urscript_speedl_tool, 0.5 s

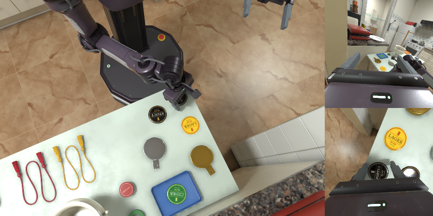R 74 927 270, 23 95 -18, -60 0 -80, 67. L 293 655 434, -23 7 -97, -96 -20 21, 110. Camera 1713, 0 97 25, 100 0 0

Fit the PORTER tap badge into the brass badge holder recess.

speedl(in_tool([-0.038, -0.004, 0.012, -0.08, 0.00, 0.25]), a=5) # right
rq_move(65) # right
speedl(in_tool([0.000, 0.000, -0.002, 0.00, 0.00, 0.00]), a=5) # left
rq_move(0) # left
